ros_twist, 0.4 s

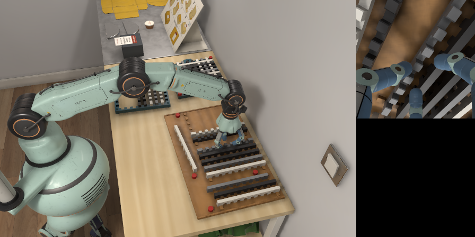R -556 -433 53, 0 0 -100, -73 68 0, 38, tips 0 -14 147, 29 17 147, -29 17 147. Base. Camera -852 399 1073, 37 -59 -72, -85 -53 0

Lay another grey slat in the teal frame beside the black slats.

twist: {linear: {x: -0.001, y: 0.000, z: -0.036}, angular: {x: 0.00, y: 0.00, z: 0.00}}
gripper: {position: 0.038}
thumb: {thumb_x: 0.000, thumb_y: 0.000, thumb_z: 0.000}
index: {index_x: 0.000, index_y: 0.000, index_z: 0.000}
middle: {middle_x: 0.000, middle_y: 0.000, middle_z: 0.000}
cmd_vel: {linear: {x: 0.000, y: 0.000}, angular: {z: 0.000}}
